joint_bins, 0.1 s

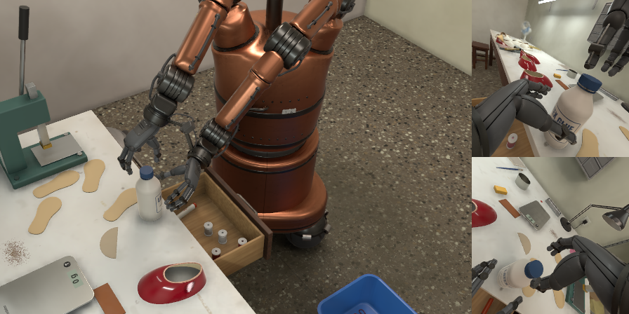R joints -25 60 -56 84 -6 24 59, 601 -333 302, 1 1 -100, 54 -84 0, 60, tips 12 3 104, 20 76 105, 6 75 106, -8 34 55. L joints -26 95 9 63 9 -46 46, 592 -290 206, 37 -87 -33, -92 -39 0, 81, tips 12 13 103, 18 -88 105, 4 -90 106, -11 -90 102. Torso joints 54. Camera 1591 -113 1215, -75 0 -67, -2 100 2

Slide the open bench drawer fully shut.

123 115 129 143 121 117 116 188 128 128 128 128 128 128 128 128 128 128 128 128 130 120 124 149 129 116 131 255 128 128 128 128 128 128 128 128 128 128 128 128 128
